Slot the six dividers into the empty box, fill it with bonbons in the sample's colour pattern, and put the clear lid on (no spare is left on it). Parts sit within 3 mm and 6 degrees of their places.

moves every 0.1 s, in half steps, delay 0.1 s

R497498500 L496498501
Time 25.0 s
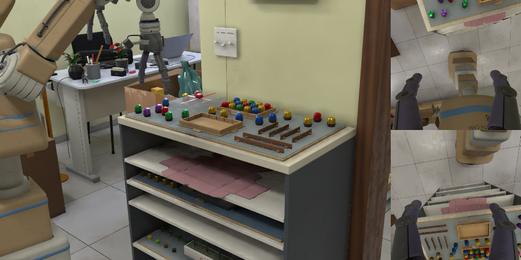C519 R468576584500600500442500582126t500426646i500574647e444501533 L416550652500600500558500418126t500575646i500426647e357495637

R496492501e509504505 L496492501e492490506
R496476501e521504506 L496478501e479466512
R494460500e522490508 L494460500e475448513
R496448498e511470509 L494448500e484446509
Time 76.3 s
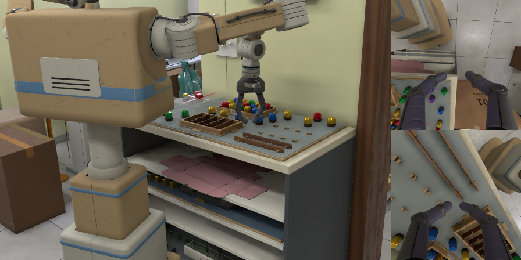C519 R544618616497600500402498480013t500484646i500515646e564529569 L400590681500600499422500563035t500526647i500475646e348504678

R530498461499460498500
R530498461499460498500
R530498461502460499500
R531500459502458499500
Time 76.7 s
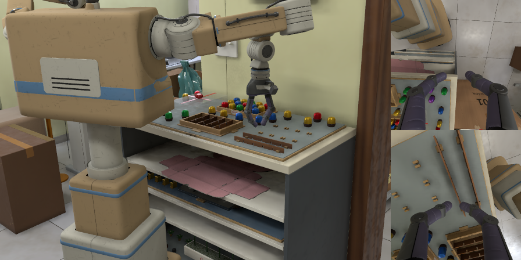C519 R550618608498600500412499453013t500484646i500515646e565531559 L400590681500600499422500563035t500526647i500475646e348504678

R529504463499460498500
R526508465499466498500
R519514473500474497500
R511514483500482497500
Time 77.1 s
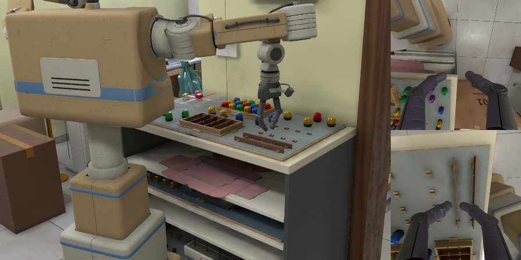C519 R557620601499600500427499432013t500484646i500515646e565534551 L400590681500600500422500563035t500526647i500475646e348504678

R504508492
hold
hold
hold
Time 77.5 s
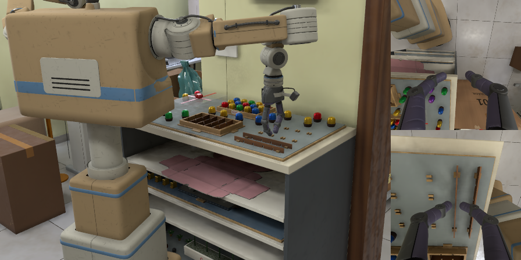C519 R558622599500600500431500428013t500484646i500515646e565535550 L400590681500600500422500563035t500526647i500475646e348504678

hold
R497496500
R496496501
hold
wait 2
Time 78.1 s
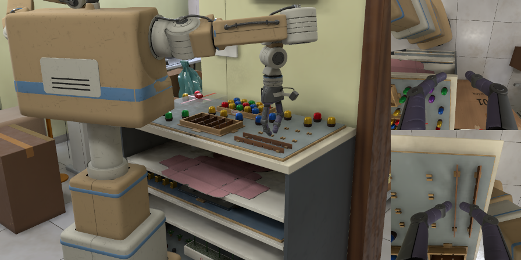C519 R558622600500600500431500428013t500484646i500515646e565535551 L400590681500600500422500563035t500526647i500475646e348504678

R485510513
R472524523
R474534522
R485534510
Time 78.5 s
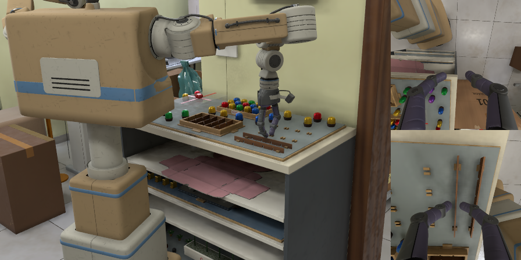C519 R554626603500600499431499428013t500484646i500515646e566535557 L400590681500600500422500563035t500526647i500475646e348504678

R494520502
R496506498
hold
hold
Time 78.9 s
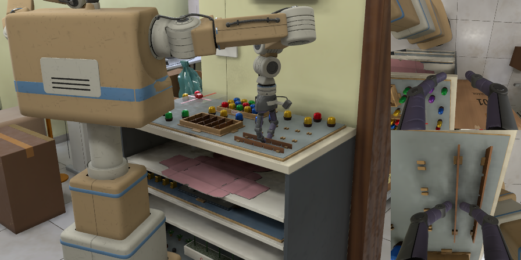C519 R553629603500600500431500428013t500484646i500515646e566536558 L400590681500600500422500563035t500526647i500475646e348504678

R499496498t500506500i500496500
hold
Rt500506500i500496500
Rt500506500i500495500
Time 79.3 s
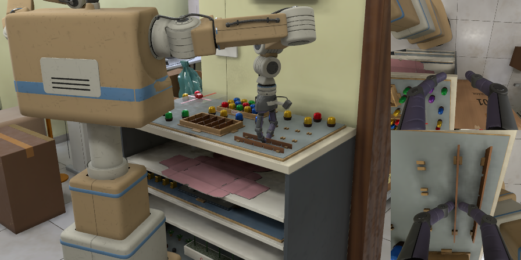C519 R553629604500600500431500428004t500490646i500511646e566536558 L400590681500600500422500563035t500526647i500475646e348504678

Rt500505500
Rt500501500i500495500
Rt500504497i500495497
Rt500508495i500489494
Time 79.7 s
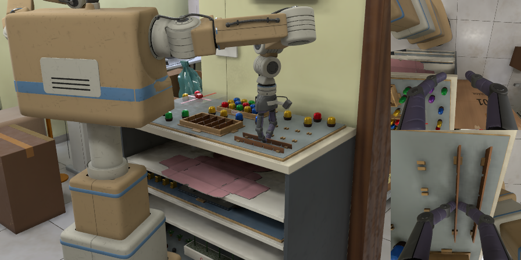C519 R553629604500600500431500428000t500492647i500509647e566536558 L400590681500600500422500563035t500526647i500475646e348504678

R497494500t500512494i500485492
R497470500e500484497
R494446502e499476496
R484440519e499470514
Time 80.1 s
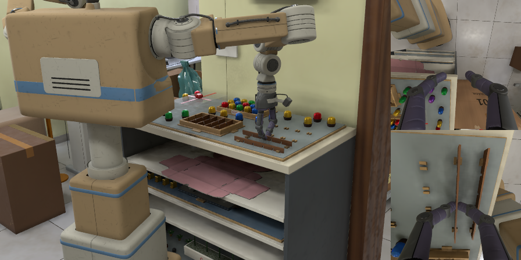C519 R553624604500600500431500428000t500494646i500508646e566533557 L400590681500600500422500563035t500526647i500475646e348504678

R468452537
R452470564
R435486581
R425496592
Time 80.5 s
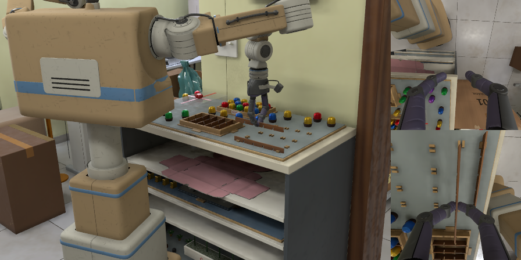C519 R545618616500600500431500428000t500494646i500508646e564528571 L400590681500600500422500563035t500526647i500475646e348504678

R425498592
R425498592
R427496593501500502500e448488606
R427496593
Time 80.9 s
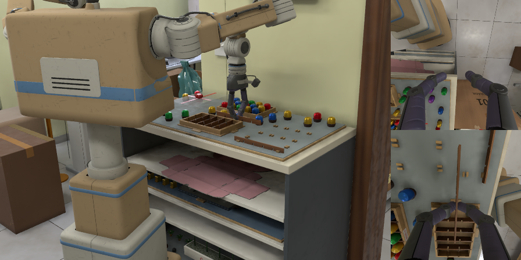C519 R529618635500600499431499428000t500494645i500508646e555525595 L400590681500600500422500563035t500526647i500475646e348504678

R430498590
R433502582
R441508573
R460518549
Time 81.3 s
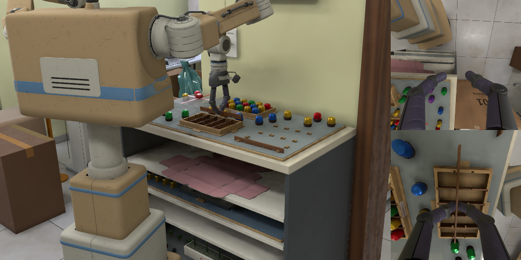C519 R516619653500600499431499428000t500494645i500508646e542526612 L399590681500600500422500563035t500526647i500475646e348504678

R480526522
R497520505
hold
hold
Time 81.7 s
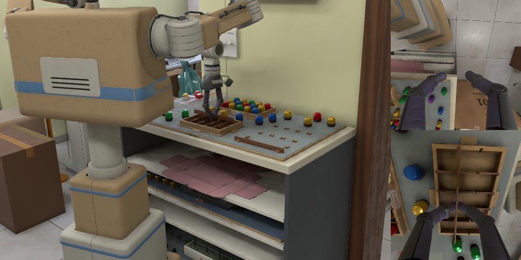C519 R513623656499600499431499428000t500494645i500508646e539530615 L399590681500600500422500563035t500526647i500475646e348504678

hold
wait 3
R502498496
hold
hold
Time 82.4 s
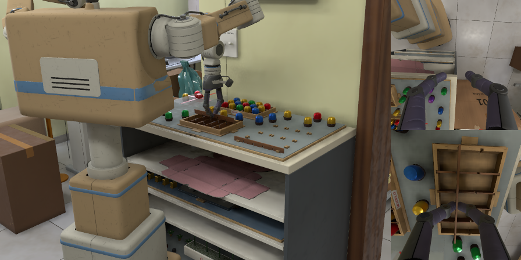C519 R513623656499600500431499428000t500494645i500508646e539529615 L399590681500600499422500563035t500526647i500475646e348504678

hold
R500500497497500503500
R502504496492500506500
R502506496492500506500
R500508497495500504500
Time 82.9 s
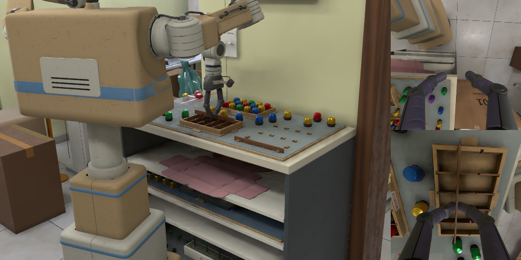C519 R514624656497600496431495428000t500494645i500508646e539531616 L399590681500600500422500563035t500526647i500475646e348504678

R499508498
R499510498
R500510497
R500510497
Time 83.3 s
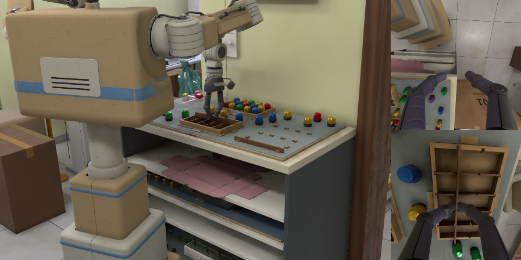C519 R513626656496600495431493428000t500494645i500508646e538532616 L399590681500600500422500563035t500526647i500475646e348504678

R500508497
R500510497
R500506497
hold
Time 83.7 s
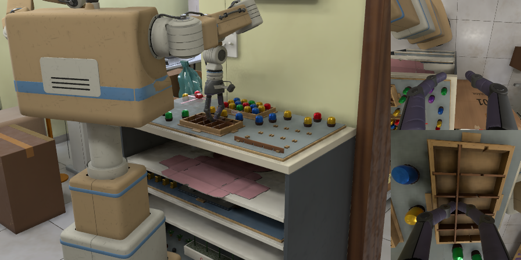C519 R514629656496600495431493428000t500494645i500508646e538534616 L399590681500600500422500563035t500526647i500475646e348504678

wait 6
Rt500506498i500490496
Rt500501499i500497499
Rt500498500i500501500
R500498497t500496500i500503500
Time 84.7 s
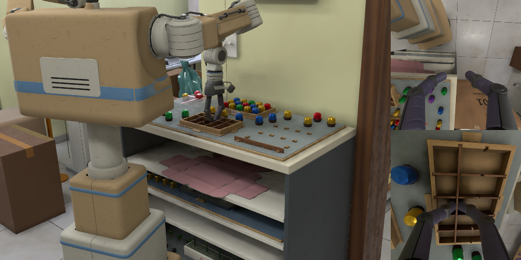C519 R513629656496600495431493428000t500493646i500509646e538534616 L399590681500600500422500563035t500526647i500475646e348504678

Rt500493500i500506500
Rt500491501i500506500
Rt500492501i500503500
Rt500493501
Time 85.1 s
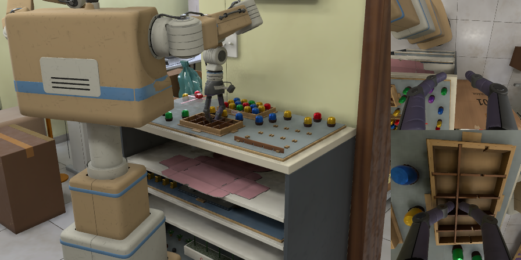C519 R514629656496600495431493428011t500487645i500515646e538534616 L399590681500600499422500563035t500526647i500475646e348504678

R500492497
R500472497t500496501
R502452493t500500501
R509446479t500503500
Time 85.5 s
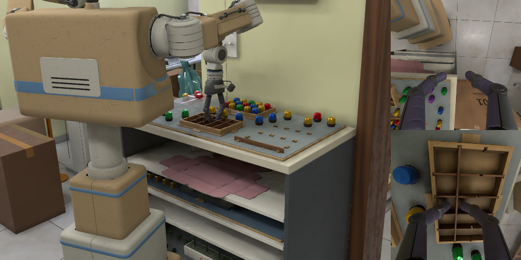C519 R514625656496600495431494428017t500481646i500515646e539531615 L400590681500600499422500563035t500526647i500475646e348504678

R521454459
R534470432
R547484410502500499500
R554494402
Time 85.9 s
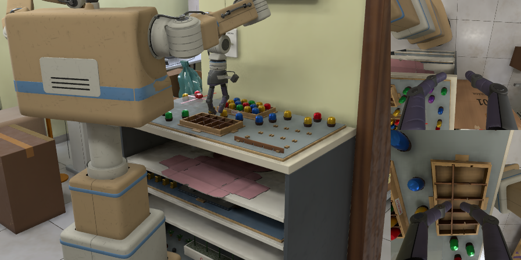C519 R519617646496600496431494428014t500484646i500515646e549526604 L399590681500600499422500563035t500526647i500475646e348504678

R553498401502500499500
R553500401
R553500401500500497500e542504407
R551498402500500497500e535504402
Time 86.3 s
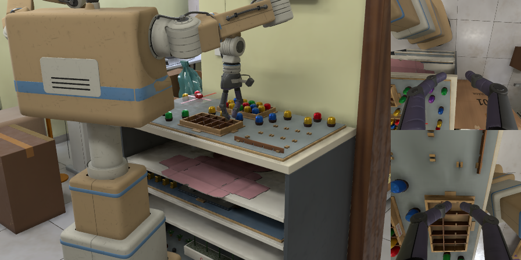C519 R530617626497600498431496428014t500484646i500515646e560527584 L400590681500600499422500563035t500526647i500475646e348504678

R551498402500500497500e530508393
R553500401502500499500
R551500405
R548502408500500497500
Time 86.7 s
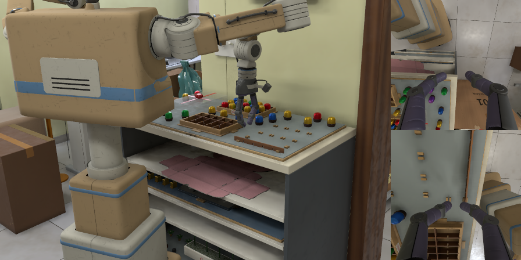C519 R541618607498600499431498428014t500484646i500515646e565531560 L400590681500600499422500563035t500526647i500475646e348504678

R541508418500500497500
R529516441
R517516467
R507510486
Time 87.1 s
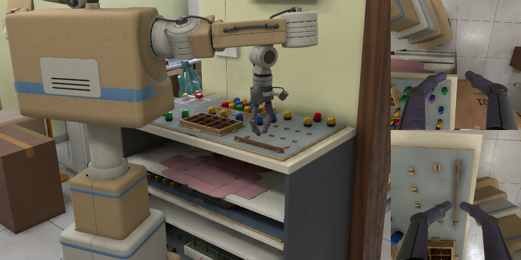C519 R549620592499600500431499428014t500484646i500515646e564538544 L400590681500600500422500563035t500526647i500475646e348504678

hold
hold
hold
hold
hold
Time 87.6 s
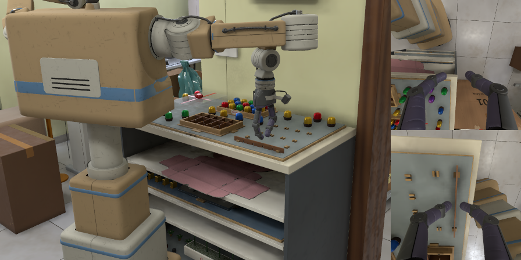C519 R550622591499600500431499428014t500484646i500515646e564538543 L400590681500600500422500563035t500526647i500475646e348504678

R496496501
hold
hold
hold
R488506507
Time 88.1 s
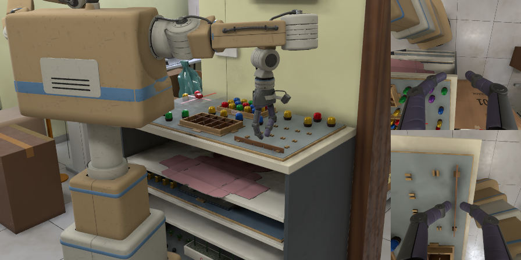C519 R550621591499600500431499428014t500484646i500515646e564538544 L400590681500600500422500563035t500526647i500475646e348504678

R480514517502500499500
R477522519
R479526515
R488526507
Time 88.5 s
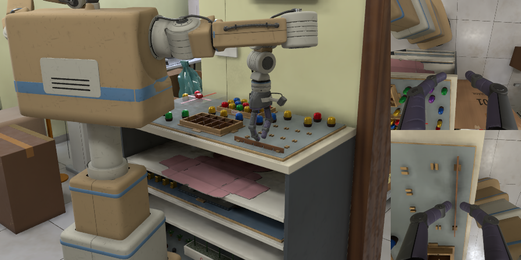C519 R547625595500600500431500428014t500484646i500515646e565537550 L400590681500600500422500563035t500526647i500475646e348504678

R496520501
R499510498
hold
hold
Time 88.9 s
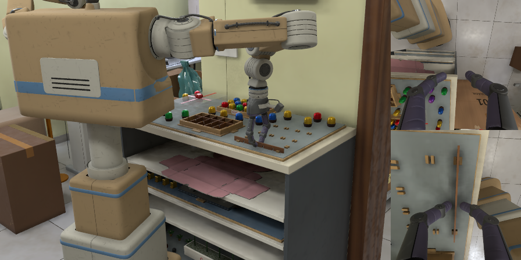C519 R546629595500600500431500428014t500484646i500515646e566538552 L400590681500600500422500563035t500526647i500475646e348504678

hold
Rt500505500i500496500
hold
Rt500505500i500496500
Rt500505500i500495500
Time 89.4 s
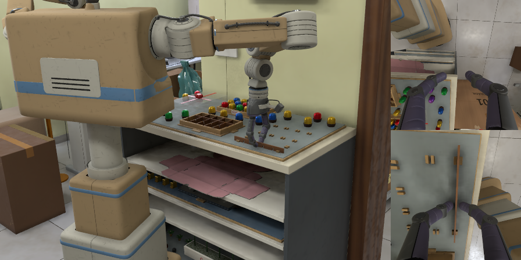C519 R546629595500600500431500428007t500488646i500512646e566538551 L400590681500600500422500563035t500526647i500475646e348504678

Rt500505500
Rt500505500i500495500
R497482500t500502499i500497499
R497458500t500505497i500491496
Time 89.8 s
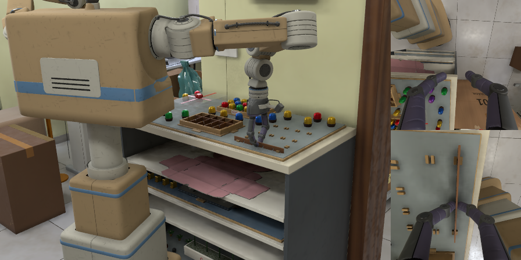C519 R546629595500600500431500428000t500493647i500509647e565538551 L400590681500600500422500563035t500526647i500475646e348504678

R489442509t500509495i500486493
R477444525t500511495i500484492e500464537
R462460551
R445478578
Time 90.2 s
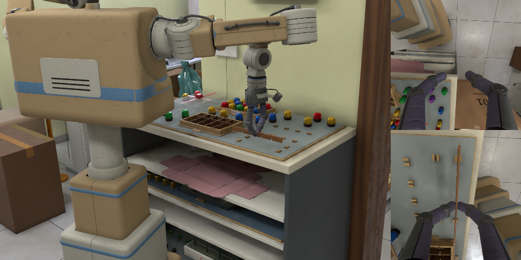C519 R543619599500600501431500428000t500494646i500508646e565531557 L400590681500600500422500563035t500526647i500475646e348505678

R433492591
R426498596
R427498593
R427498593
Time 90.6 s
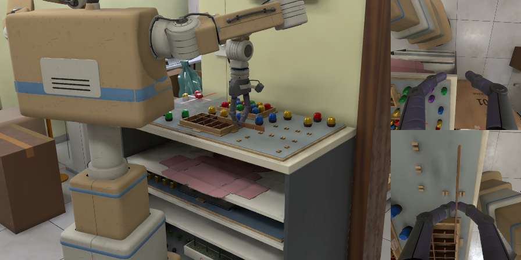C519 R530618618500600500431500428000t500494646i500508646e560526584 L400590681500600500422500563035t500526647i500475646e348504678

R426498596
R426498596
R431500589e433496591
R438504581
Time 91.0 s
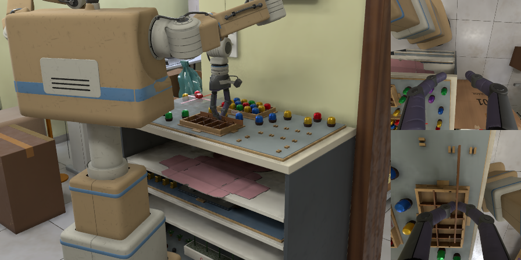C519 R515618637500600499431499428000t500494646i500508646e547526606 L400590681500600500422500563035t500526647i500475646e348504678

R453512563
R474524535
R490526513
hold
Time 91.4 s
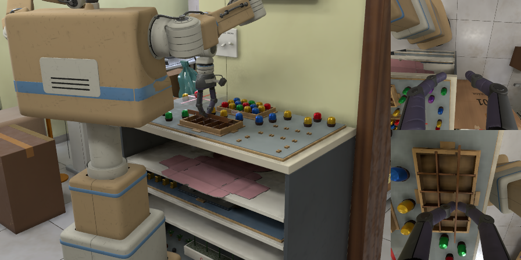C519 R506622649500600499431499428000t500494646i500508646e539528614 L399590681500600500422500563035t500526647i500475646e348504678

hold
hold
hold
hold
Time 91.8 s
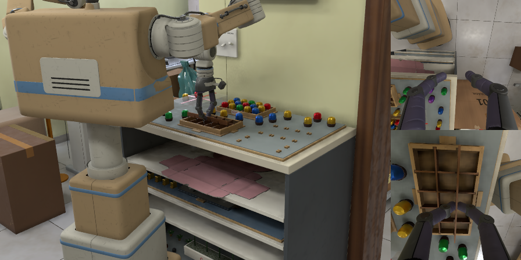C519 R506623649500600500431500428000t500494646i500508646e540529614 L399590681500600499422500563035t500526647i500475646e348504678

hold
R502498496
hold
hold
R500498497
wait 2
R502502499497500503500
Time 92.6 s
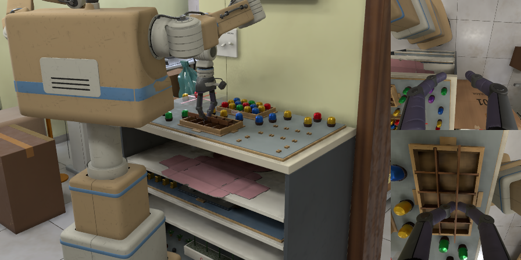C519 R507623649500600500431500428000t500494646i500508646e540529614 L399590681500600499422500563035t500526647i500475646e348504678

R502506499494500505500
R502508499
R500508497
R500508497
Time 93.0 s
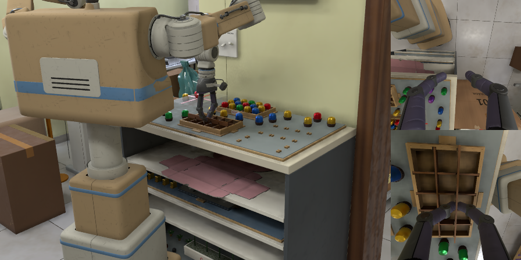C519 R507625649497600497431496428000t500494646i500508646e540530614 L400590681500600499422500563035t500526647i500475646e348504678

R500510497
R500510497
R500508497
R500508497
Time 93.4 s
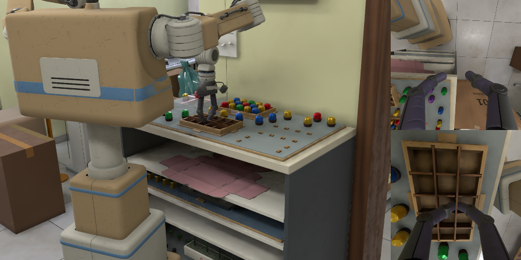C519 R507627649497600497431496428000t500494646i500508646e540532615 L399590681500600500422500563035t500526647i500475646e348504678

R499508498
hold
R500500497
hold
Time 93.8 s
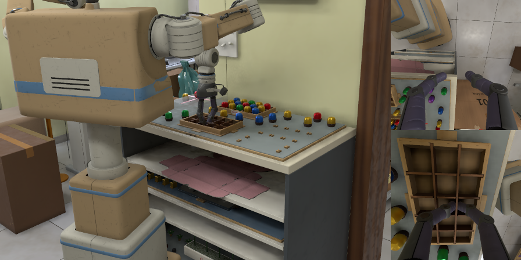C519 R507629649497600497431496428000t500494646i500508646e540533615 L399590681500600500422500563035t500526647i500475646e348504678

hold
Rt500505498i500492497
Rt500501500i500499500
Rt500498500i500502500
Rt500496500i500504500
Rt500488500i500510500
